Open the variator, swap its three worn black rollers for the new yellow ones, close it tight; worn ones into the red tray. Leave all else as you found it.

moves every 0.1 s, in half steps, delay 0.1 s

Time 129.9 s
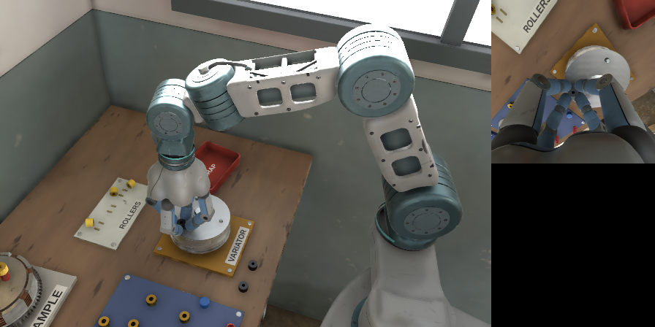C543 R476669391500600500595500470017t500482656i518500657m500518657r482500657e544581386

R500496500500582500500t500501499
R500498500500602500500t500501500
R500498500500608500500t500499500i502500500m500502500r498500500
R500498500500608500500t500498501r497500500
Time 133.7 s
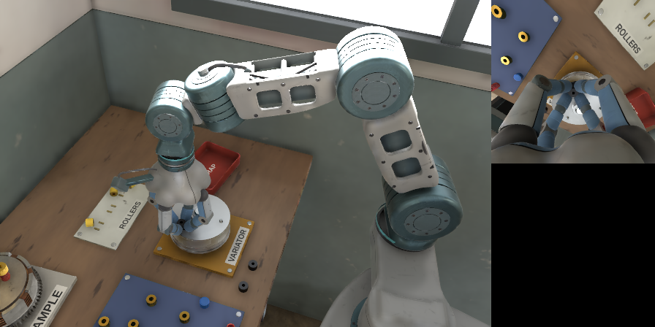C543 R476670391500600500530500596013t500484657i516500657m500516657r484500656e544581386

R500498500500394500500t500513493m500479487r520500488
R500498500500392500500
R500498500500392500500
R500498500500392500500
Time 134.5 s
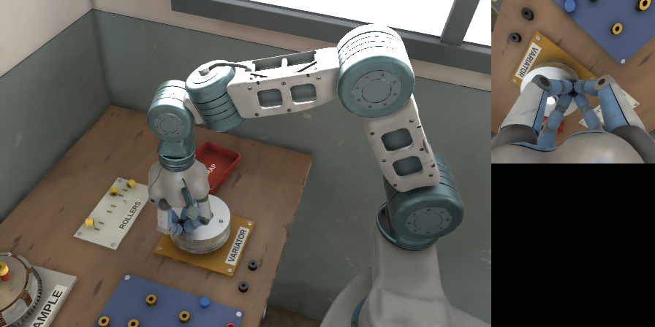C543 R476670391500600500405500532012t500485656i516500656m500516657r484500656e544581386

R500498500500394500500
R500498500500392500500
R500498500500392500500
R500498500500392500500
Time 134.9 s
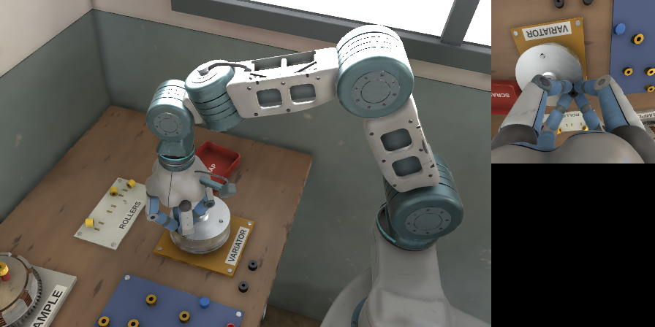C543 R476670391500600500410500457012t500485656i516500656m500516657r484500656e543581386

R500498500500392500500
R500498500502392500500e500502498
R500498500502394500500
R500498500500394500500
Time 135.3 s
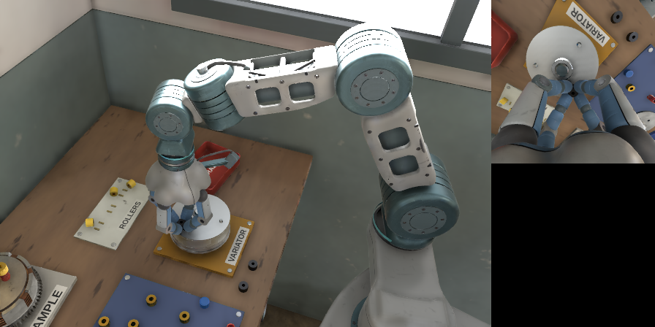C543 R476670391500600500466500406012t500485656i516500656m500516657r484500656e543580386

R500498500500392500500
R500498500500392500500
R500498500500392500500
R500498500500392500500
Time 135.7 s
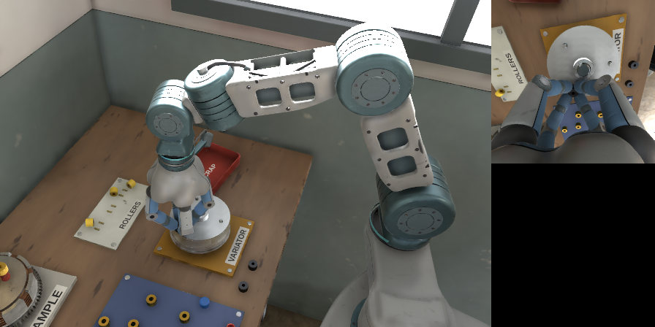C543 R476670391500600500541500409012t500485656i516500656m500516657r484500656e543580386

R500496500500392502500e502504498
R500498500500400500500
R500498500500436500500
hold
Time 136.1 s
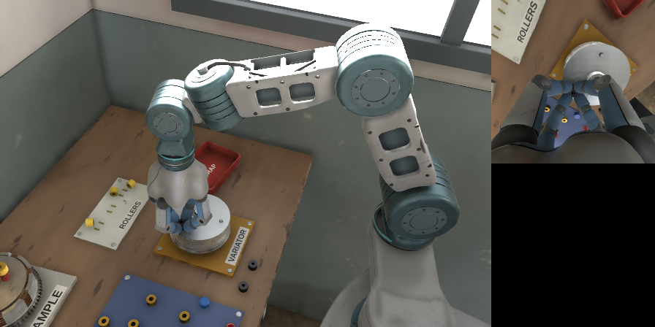C543 R476670391500600500592500462012t500484656i516500656m500516657r484500656e543581386

R500496500500496502500t500510495i482499490m500482490r517499491
Rt500508496i485499492m500486492r513499493
Ri485499492r513499493
Rt500504498i492500496m500492496r507500496
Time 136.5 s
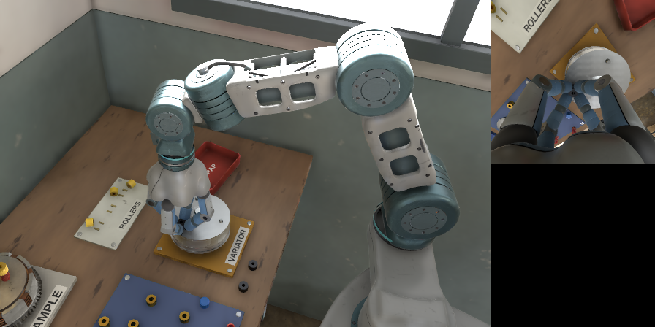C543 R476670391500600500596500472012t500484656i516500656m500516657r484500656e543580386

R500496500500502500500t500501500i499500500m500499500r501500500
R500496500500504500500t500498500i502500500m500502500r498500500
R500494500500504500500t500498500i503500500m500502500r498500500
R500494500500528500500
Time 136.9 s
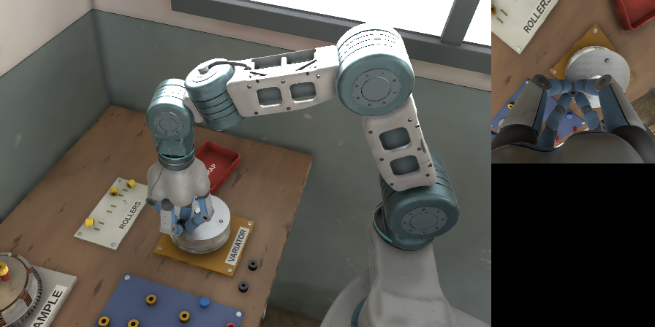C543 R475669391500600500596500470017t500482657i518500657m500518657r482500657e544580386

R500496500500570500500
R500498500500604500500
R500498500500614500500t500499500m500501500
R500500500500616500500r499500500e502506498
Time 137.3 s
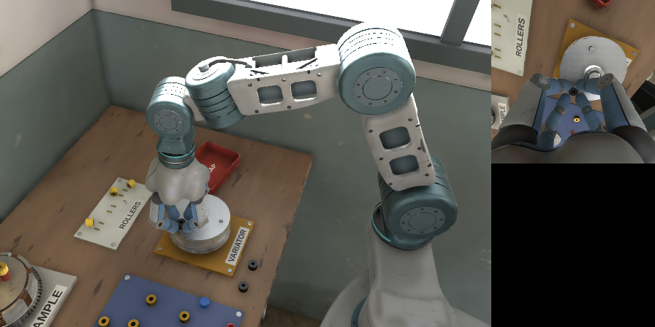C543 R475669391500600500560500420018t500482657i519500657m500519657r481500657e544580386

R500500500500616500500t500498500i501500500m500502500r498500500
R502500500498616500500i502500500
R500500498498616500500t500498501r498500501
R500500500500616500500
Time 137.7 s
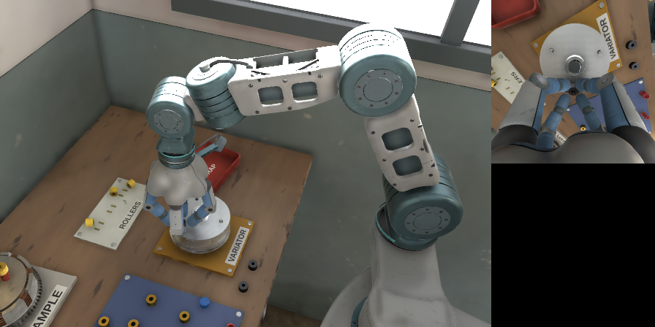C543 R476669391500600500480500402022t500480657i521500657m500520657r480500657e544580386

R500500500500616500500i501500501
R500500500500616500500e498504500
R500500500498616500500
R500500500498616500500
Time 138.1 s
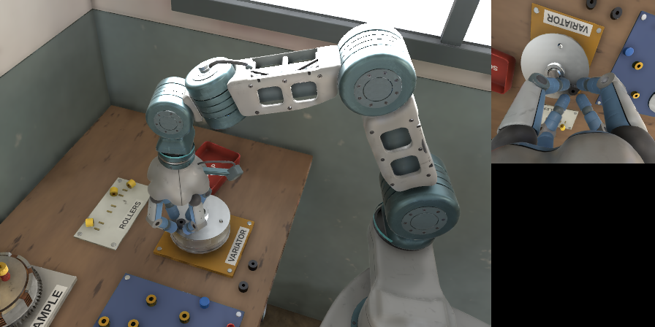C543 R476669391500600500420500440023t500479658i522500658m500521657r479500658e544580386

R500500500500616500500
R500500500500616500500e500506498
R500498500500616500500
R502500500498616500500
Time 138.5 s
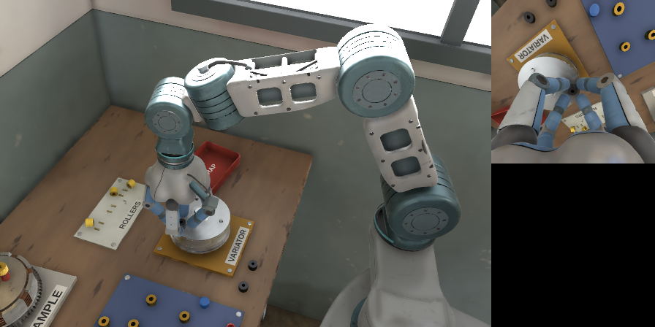C543 R475669391500600500402500519023t500479658i522500658m500521657r479500658e544581386

R498502500498616500500
R500500500500616500500
R502498500500616500500
R500500500500616500500e500504500
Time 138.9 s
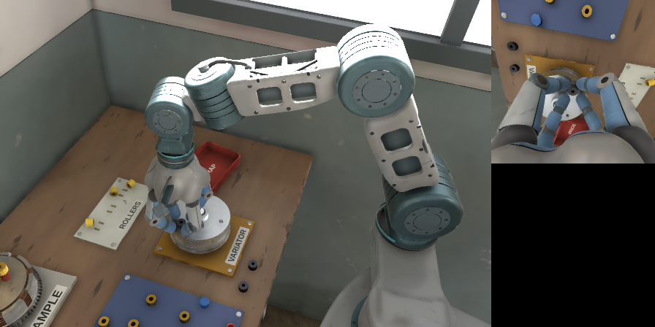C543 R476669391500600500448500586023t500479658i522500658m500521657r479500658e544581386

R500502500500616500500
R500502500500616500500
R500504500500616500500
R500504500500592500500e504508498
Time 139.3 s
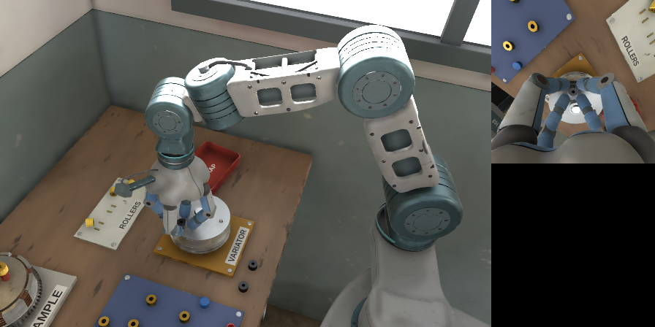C543 R476669391500600500539500592023t500479658i522500658m500521657r479500658e544581386

R500502500500548500500
hold
Rm500501501
hold
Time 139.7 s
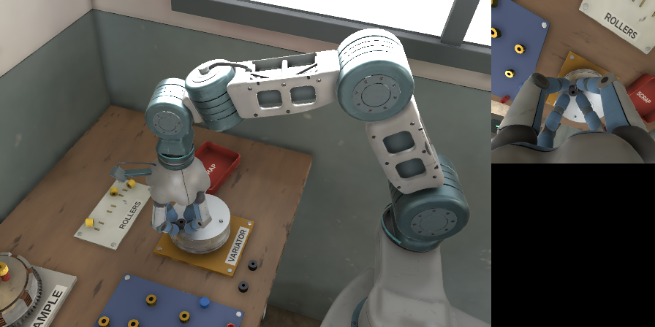C543 R475669391500600500557500582022t500479658i522500658m500520657r479500658e544582386

Rt500505500i494500500m500496501r505500500
R500500500500498500500
Rt500505500i494500500m500495500r505500500
R500502500500496500500t500502499i496500498m500496498r504500498
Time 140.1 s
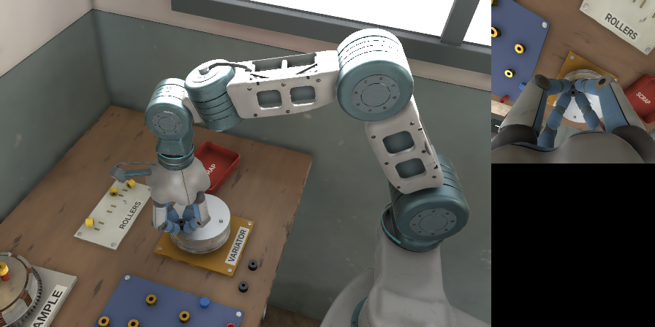C543 R476669391500600500557500582016t500483658i518500658m500518658r482500658e544582386

R500502500500488500500t500507495i488500493m500487493r512500493
R500502500500450500500t500513492i480500488m500480488r520500488
R500500500500410500500t500514492i478500487m500478487r521500487
R500498500500388500500r521500488
